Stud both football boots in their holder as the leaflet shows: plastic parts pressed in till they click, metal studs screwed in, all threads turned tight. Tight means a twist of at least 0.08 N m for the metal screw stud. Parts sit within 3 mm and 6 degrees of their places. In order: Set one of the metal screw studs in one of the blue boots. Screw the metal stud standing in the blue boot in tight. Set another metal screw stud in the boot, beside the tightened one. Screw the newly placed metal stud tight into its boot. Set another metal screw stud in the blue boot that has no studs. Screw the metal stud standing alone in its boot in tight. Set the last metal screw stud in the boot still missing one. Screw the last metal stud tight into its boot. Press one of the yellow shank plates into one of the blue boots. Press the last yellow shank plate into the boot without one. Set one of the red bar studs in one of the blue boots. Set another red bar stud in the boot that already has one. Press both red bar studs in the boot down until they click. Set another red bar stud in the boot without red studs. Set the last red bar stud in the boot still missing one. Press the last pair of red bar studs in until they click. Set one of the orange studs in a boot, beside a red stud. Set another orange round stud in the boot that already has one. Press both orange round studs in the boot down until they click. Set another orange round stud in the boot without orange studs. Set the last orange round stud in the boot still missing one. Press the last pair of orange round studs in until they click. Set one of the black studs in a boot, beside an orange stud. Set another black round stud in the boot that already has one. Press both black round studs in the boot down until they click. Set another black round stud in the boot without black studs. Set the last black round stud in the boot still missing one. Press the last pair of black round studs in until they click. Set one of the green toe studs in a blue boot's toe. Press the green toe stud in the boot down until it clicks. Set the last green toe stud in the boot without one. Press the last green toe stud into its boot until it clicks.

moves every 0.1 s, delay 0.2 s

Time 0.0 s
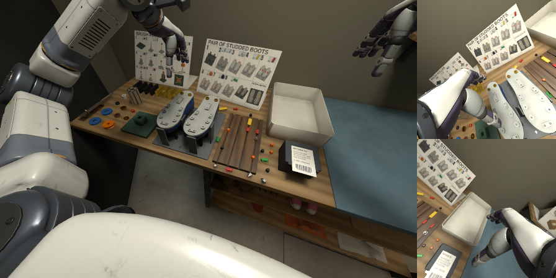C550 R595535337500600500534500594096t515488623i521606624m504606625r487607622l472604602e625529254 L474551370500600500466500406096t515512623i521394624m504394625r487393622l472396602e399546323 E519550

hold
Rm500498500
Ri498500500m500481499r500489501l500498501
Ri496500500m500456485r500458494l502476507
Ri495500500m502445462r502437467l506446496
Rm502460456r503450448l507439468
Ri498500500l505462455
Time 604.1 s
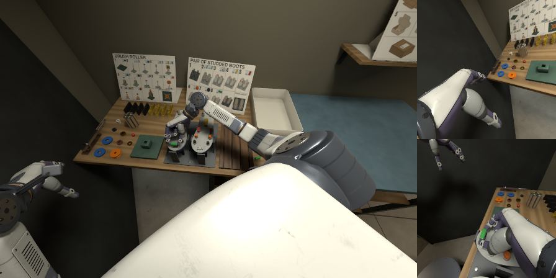C554 R459634340491577436401498512013t516528624i515568625m507545563r490542556l478542551e553614324 L389605286496598520568518429096t515512623i521394624m504394625r487393622l472396602e412626207 E460554

R500503500
hold
hold
Rt501510498i501490498r500501500
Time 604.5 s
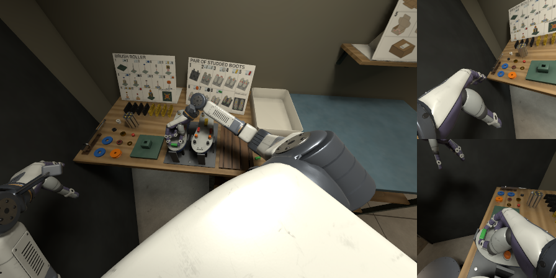C554 R459635340491577436401498512013t516528624i515568625m507545563r490542556l478542551e553615324 L389605286496598520568518429096t515512623i521394624m504394625r487393622l472396602e412626207 E460554

Rt500503499i500497499
Rt500499500i500501500r500499500
Rt500497500i500503500r500499500
Rt500496500i500504500
hold
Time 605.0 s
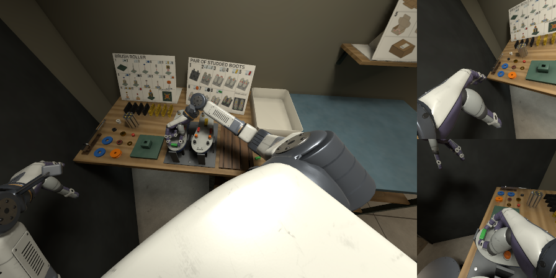C554 R459635340491577436401498512015t516527624i515569625m507545563r490543556l478542551e553615324 L389605286496598520568518429096t515512623i521394624m504394625r487393622l472396602e412626207 E460554

Rt500496500i500501500m500499503r500499502l500499502
Rm500499506r500499503l500499503
Rr500499507l500499503
Rm500500506l501498505
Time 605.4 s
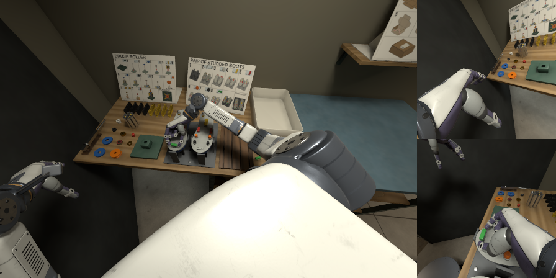C554 R459635340491577436401498512021t515523624i515572625m507545563r490541556l478542551e553615324 L389605286496598520568518429096t515512623i521394624m504394625r487393622l472396602e412626207 E460554

Ri500501500m499500506r500500504l501499503
R500495500r500500502l500500503
R500491500r500500502l500500502
R500490500503500499500m500500501r500500502
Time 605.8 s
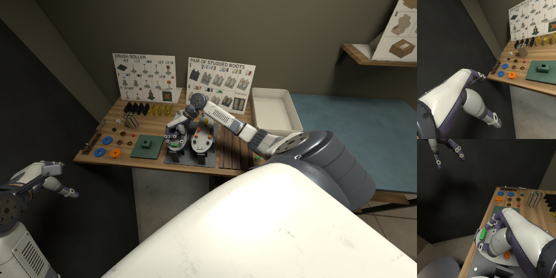C554 R459635340491577436401498512022t515521624i515572625m506544572r490540563l478540557e553615324 L389605286496598520568518429096t515512623i521394624m504394625r487393622l472396602e412626207 E460554

R500494499505501499500
Rr500500501l501500501
hold
R500500500
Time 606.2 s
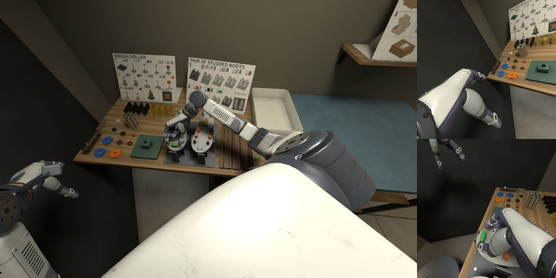C554 R459632340491579439401498512023t515521624i515573625m506544574r490540565l478540558e554614325 L389605286496598520568518429096t515512623i521394624m504394625r487393622l472396602e412626207 E460554

Rl500499501
hold
R500499499504500500500t500505500i500496500
R500496498510500499500
R499493496518501498500t500505500i500496500
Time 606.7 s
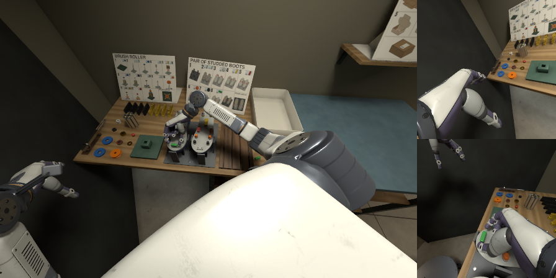C554 R459632340491580440401498513022t515521624i515573625m506544574r490540566l478539560e554614324 L389605286496598520568518429096t515512623i521394624m504394625r487393622l472396602e412626207 E460554

R499491495526502496500t500504500i500496500
R499492493531503495500t500504500i500496500
R499493494532503495500t500504500i500496500
R498496494528502496500t500504500i500496500
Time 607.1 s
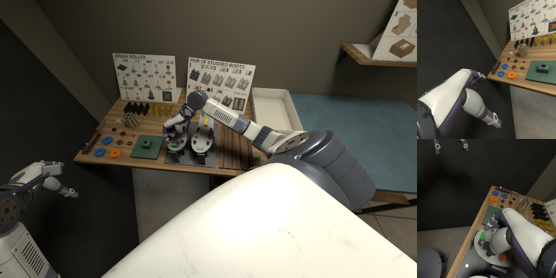C554 R459630339495595469401499514013t516528624i515568625m506544574r490540566l478539560e558611326 L389605286496598520568518429096t515512623i521394624m504394625r487393622l472396602e412626207 E460554

R498499496521502497500t500504500i500496500
R499501498513501498500t499504500i500496500
R500501499t499504500i500496500
Rt499504500i500495500
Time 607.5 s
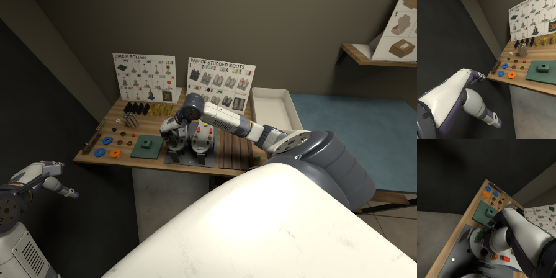C554 R458629339499600499401499517006t516533624i516563625m506544574r490540566l478539560e559611326 L389605286496598520568518429096t515512623i521394624m504394625r487393622l472396602e412626207 E460554

Rt500504500i500495500
Ri500495500
Rt501509497i501492497r500500499l501500499
Rt500502499i500498499r500499500
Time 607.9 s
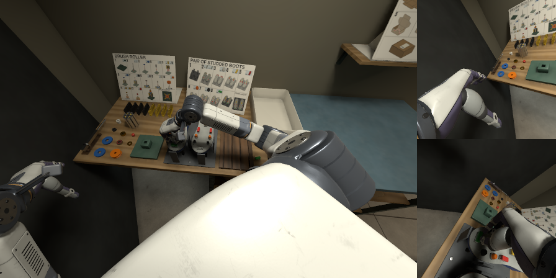C554 R458629338499600500401499517000t515537625i516558626m506544574r490540566l478539560e559611326 L389605286496598520568518429096t515512623i521394624m504394625r487393622l472396602e412626207 E460554

Rt500499501i500501501r500500501l500501500
Rt500497501r500500501
hold
hold
R501504500500504501500l500499500
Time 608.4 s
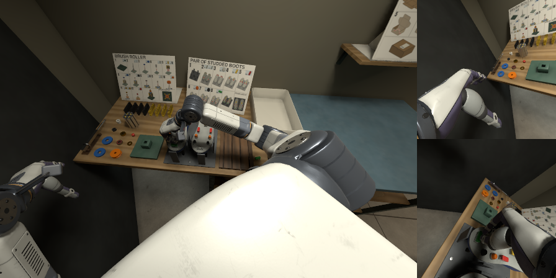C554 R459629338499600500401499517000t515538624i516556626m506544574r490540567l479539560e559611326 L389605286496598520568518429096t515512623i521394624m504394625r487393622l472396602e412626207 E460554

R502507500501507503500
R502510499
R501510500
R500510500
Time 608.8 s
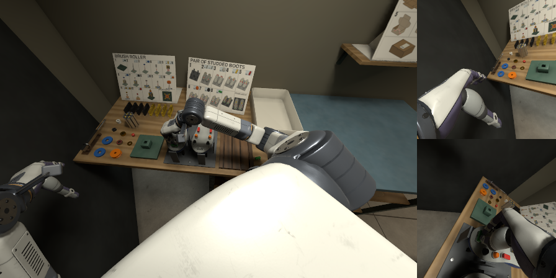C554 R459632338496600501403496523000t515538624i516556626m506544574r490540567l478539560e561612324 L389605286496598520568518429096t515512623i521394624m504394625r487393622l472396602e412626207 E460554

R500512500
R500513501
R500512501
hold
